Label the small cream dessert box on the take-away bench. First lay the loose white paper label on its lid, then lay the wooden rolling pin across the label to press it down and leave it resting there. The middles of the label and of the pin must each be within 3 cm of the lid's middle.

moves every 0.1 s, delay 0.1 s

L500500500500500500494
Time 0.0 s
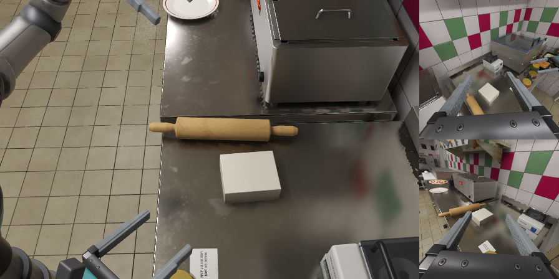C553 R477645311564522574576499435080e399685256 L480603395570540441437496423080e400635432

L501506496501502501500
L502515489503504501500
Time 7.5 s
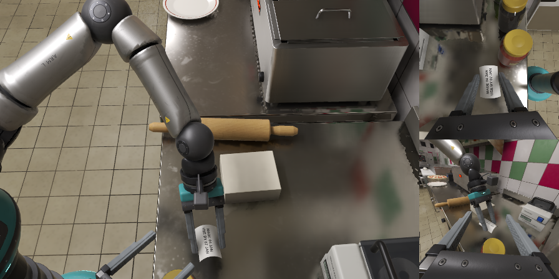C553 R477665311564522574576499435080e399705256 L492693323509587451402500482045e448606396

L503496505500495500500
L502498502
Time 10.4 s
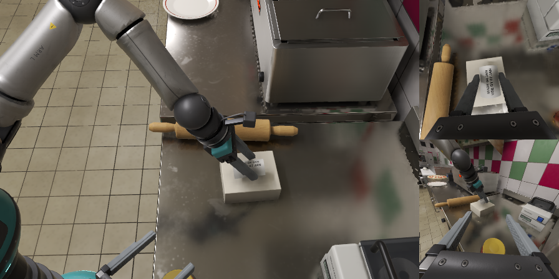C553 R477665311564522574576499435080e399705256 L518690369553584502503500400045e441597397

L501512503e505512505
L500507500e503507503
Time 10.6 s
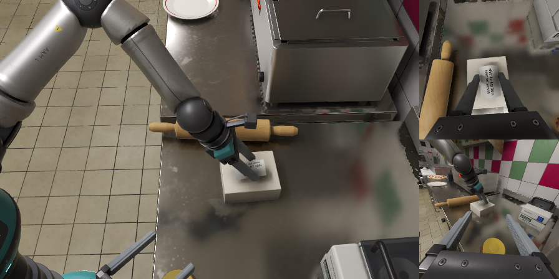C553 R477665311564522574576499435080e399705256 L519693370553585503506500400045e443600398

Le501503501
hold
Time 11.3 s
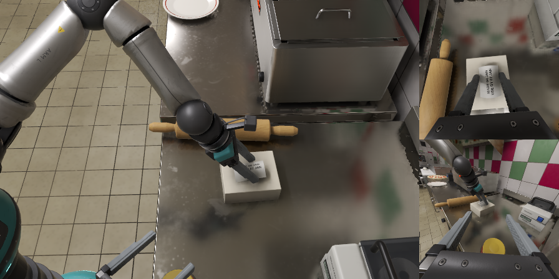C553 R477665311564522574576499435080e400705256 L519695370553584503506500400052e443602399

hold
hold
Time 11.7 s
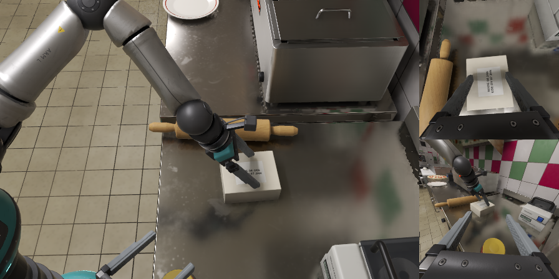C553 R477665311564522574576499435080e400705256 L519695370553584503506500400076e443602399

L499483501e492499509
L495476509e483502521
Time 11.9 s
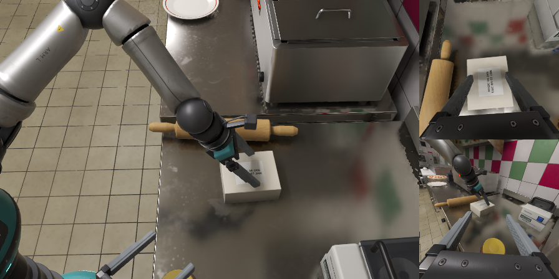C553 R477665311564522574576499435080e400705256 L519693370553584503506500400076e443602400

L488475522501502500500e473503529
L482481534501503500500
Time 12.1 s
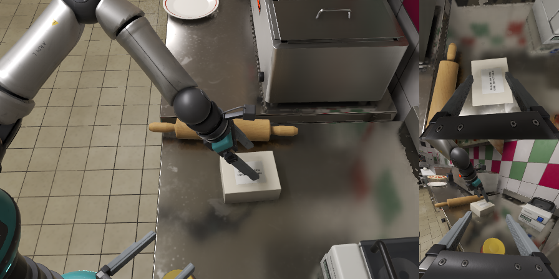C553 R477665311564522574576499435080e399705256 L517687373554584503506500400076e439602404

L477492541500504500500
L476499544500504501500
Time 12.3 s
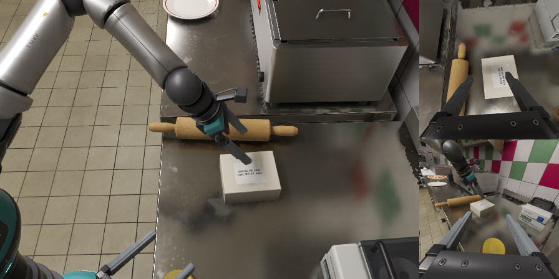C553 R477665311564522574576499435080e400705256 L513683381554584502503500400076e432603412

L477502543501503501500
L479501540501503501500
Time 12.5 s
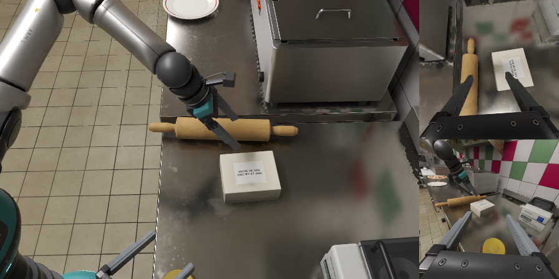C553 R477665311564522574576499435080e400705256 L508683391553585500500500400076e423608420

L481501535501503501500e467519518
L483502530501502500500e473502508
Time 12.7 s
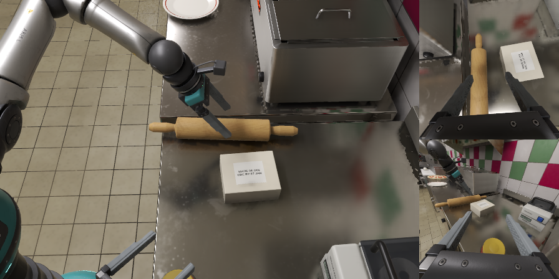C553 R477665311564522574576499435080e400705256 L504684399553585498497500400076e414614427

L487501523501501500500
L492500516500501501500
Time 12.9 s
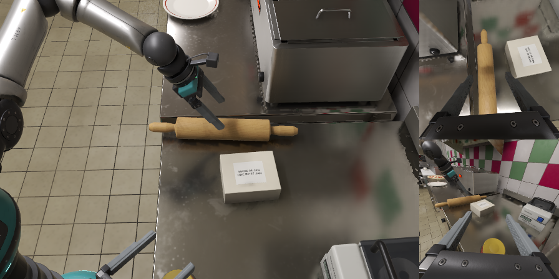C553 R477665311564522574576499435080e399705256 L500684405553585497495500400076e408615429

L496500508
L499500503
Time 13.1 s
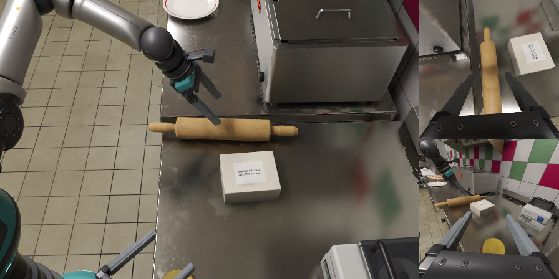C553 R477665311564522574576499435080e399705256 L499684408553585497494500400076e406614429

hold
hold
hold
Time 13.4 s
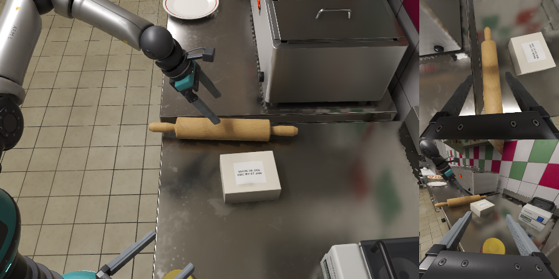C553 R477665311564522574576499435080e399705256 L499684408552585497494500400076e405614429

L503511499
L506523498
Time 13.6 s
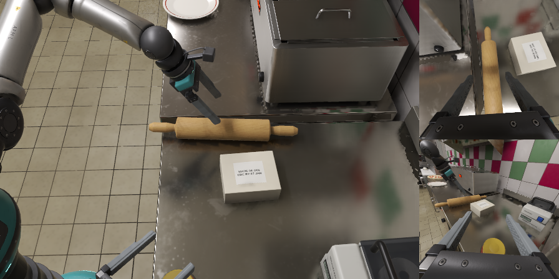C553 R477665311564522574576499435080e399705256 L499684408553585497494500400076e405614429

L508532498
L509535498501501499500
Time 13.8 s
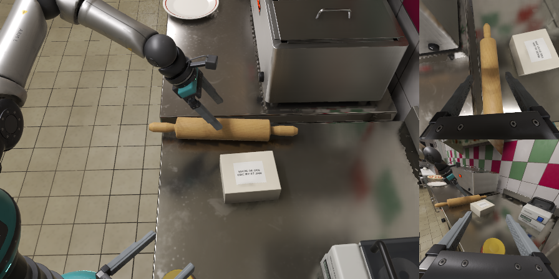C553 R477665311564522574576499435080e399705256 L501691407552585497494500400076e407617430

L509532499
L507526500
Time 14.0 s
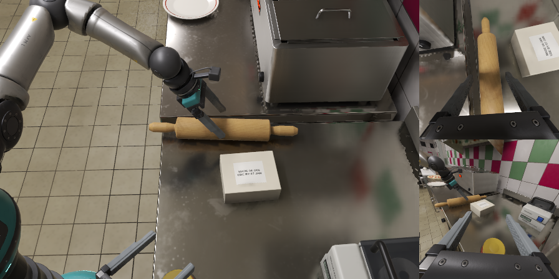C553 R477665311564522574576499435080e399705256 L502699407553585497493501400076e410625431

L505520501500499500500
L504515501
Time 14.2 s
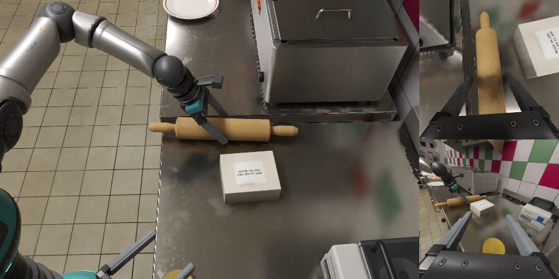C553 R477665311564522574576499435080e399705256 L504704407553585497493501400076e411634432

L503507500e500515499
Le501498500
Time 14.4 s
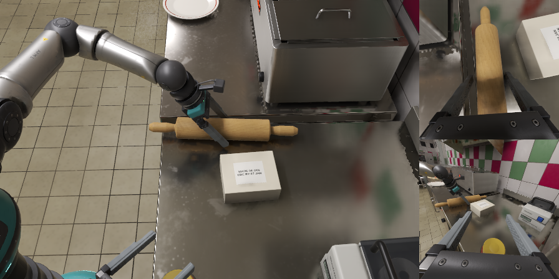C553 R477665311564522574576499435080e399705256 L504707407552585497494500400076e410645432

hold
L499501500
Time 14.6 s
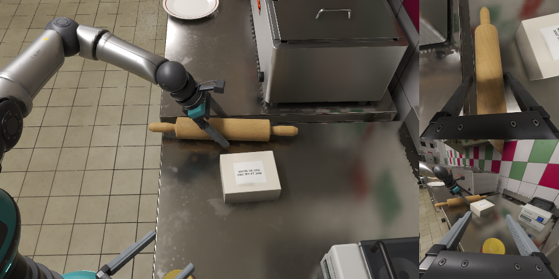C553 R477665311564522574576499435080e399705256 L505707407553585498494501400076e411644432

hold
hold
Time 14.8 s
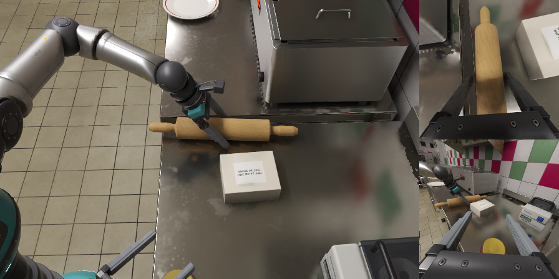C553 R477665311564522574576499435080e399705256 L504707407553585497494501400076e411644432

L500500500500500500460
L500500500500500500460
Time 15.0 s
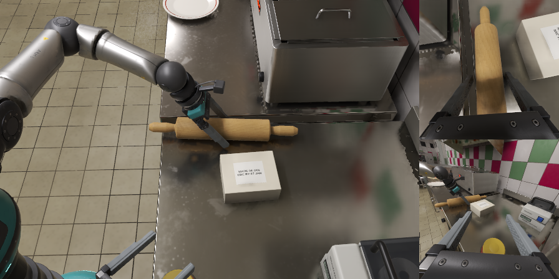C553 R477665311564522574576499435080e399705256 L504707407553585497494501400075e410644432

L500500500500500500460
L500500500500500500460
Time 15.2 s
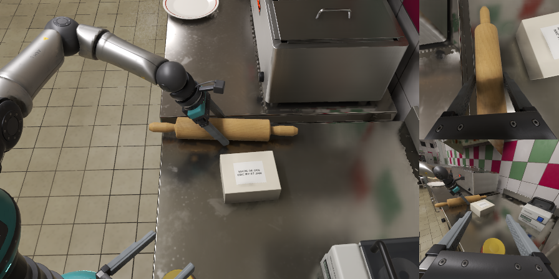C553 R477665311564522574576499435080e399705256 L504707407553585497494501400057e410644432

L500500501500500500490
L500500501500500500490
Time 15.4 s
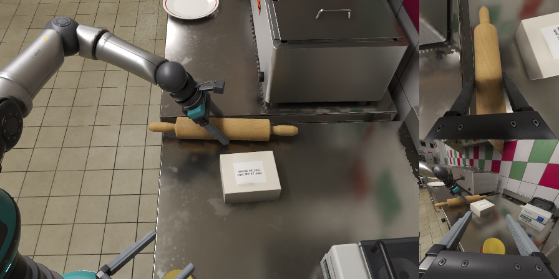C553 R477665311564522574576499435080e399705256 L504707407553585497494501400056e410644432

L500499500500500500490
L500492500
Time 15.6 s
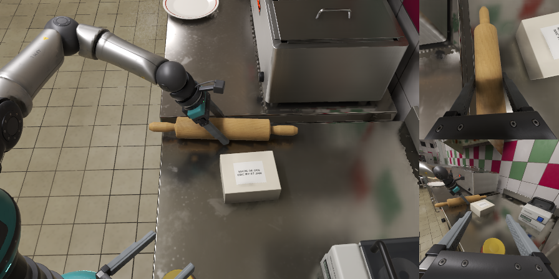C553 R477665311564522574576499435080e399705256 L504707407553585497494501400056e410644432

L500482499
L502471495
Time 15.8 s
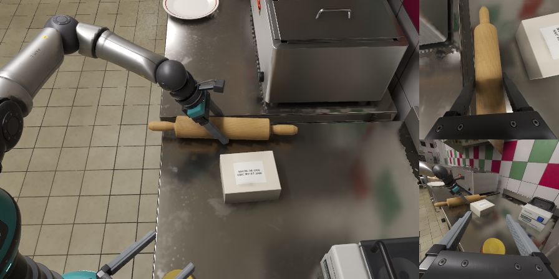C553 R477665311564522574576499435080e399705256 L504705407552585497494501400056e410643432

L504466491
L506470487
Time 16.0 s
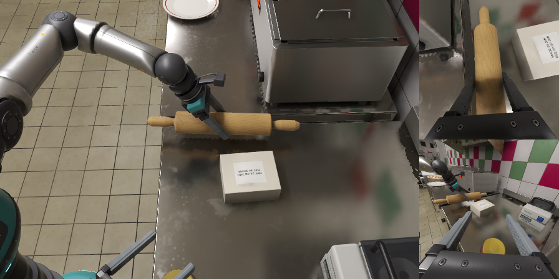C553 R477665311564522574576499435080e399705256 L505699406552585498494501400056e411640432

L507477485
L506484486
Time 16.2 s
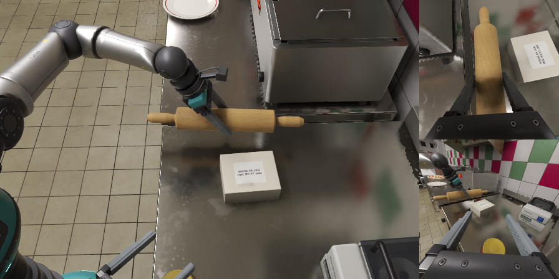C553 R477665311564522574576499435080e399705256 L506693402552585497494500400056e412646431

L505489491
L502494495
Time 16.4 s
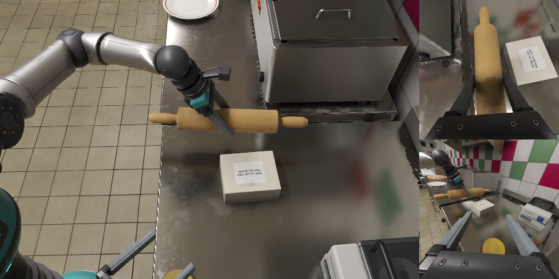C553 R477665311564522574576499435080e399705256 L507690399552585497493501400056e415651429

hold
hold
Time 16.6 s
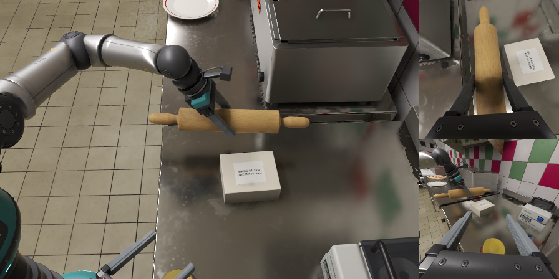C553 R477665311564522574576499435080e399705256 L508690399552585497493501400056e416652428

hold
hold
L504498492
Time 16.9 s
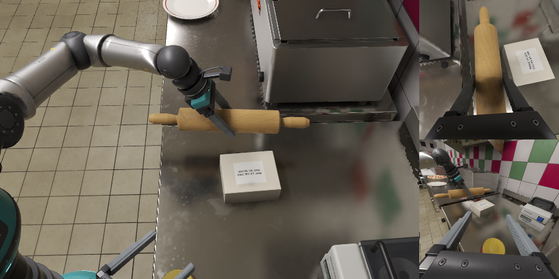C553 R477665311564522574576499435080e399705256 L508690399552585497493501400056e416652429

L508497482
L513496471500499500500
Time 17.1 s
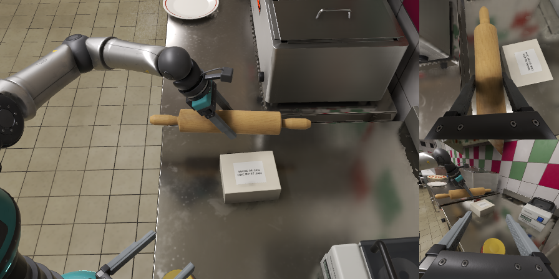C553 R477665311564522574576499435080e399705256 L509689396552585497493500400056e418654428

L516494464500499499500
L518493460
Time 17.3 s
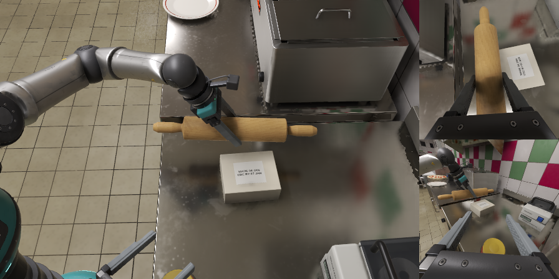C553 R477665311564522574576499435080e399705256 L512689389552585498494501400056e423659424

L517495461
L514502468
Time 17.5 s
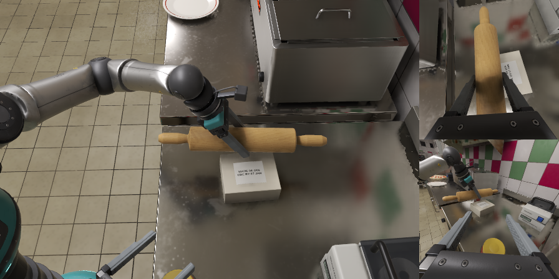C553 R477665311564522574576499435080e399705256 L516688380553585498494501400056e431663418

L510509477
L506511486
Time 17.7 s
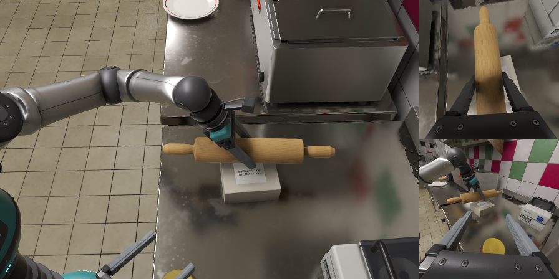C553 R477665311564522574576499435080e399705256 L518689374553585498494501400056e436665412

L503510493
L500509497
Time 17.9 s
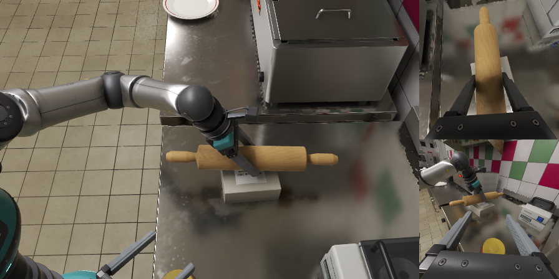C553 R477665311564522574576499435080e399705256 L520692371553585498494501400056e438667410

L499507499
L500504500
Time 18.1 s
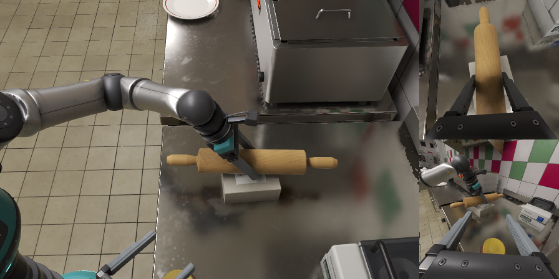C553 R477665311564522574576499435080e399705256 L519694371553585498494501400056e438668410

hold
hold
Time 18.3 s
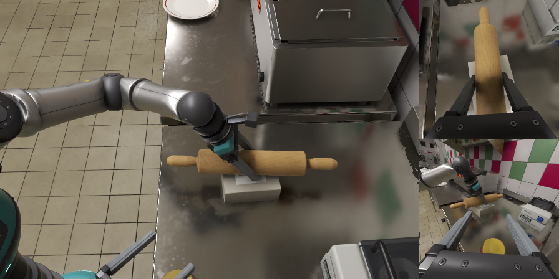C553 R477665311564522574576499435080e399705256 L520695371553585498494501400056e437668410

L500501500500500500524
hold
hold
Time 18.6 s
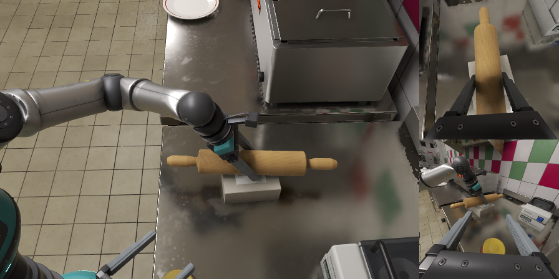C553 R477665311564522574576499435080e399705256 L520695371553585498494501400060e437668410

hold
hold
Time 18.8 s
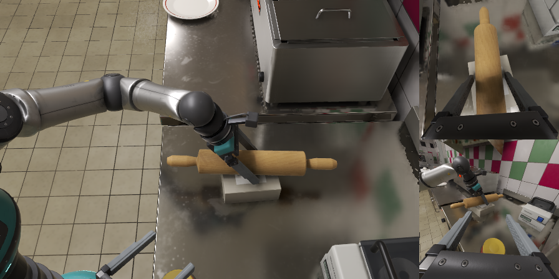C553 R477665311564522574576499435080e399705256 L520695371553585498494501400078e437668410

hold
L499498500
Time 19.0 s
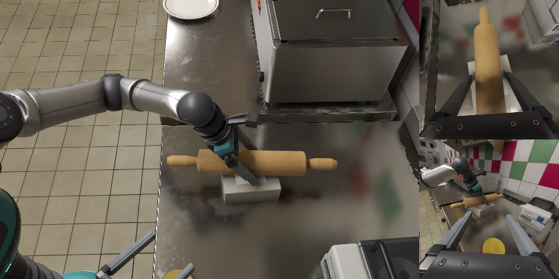C553 R477665311564522574576499435080e399705256 L520695371553585498494501400080e437668410

L496490500
L493480501
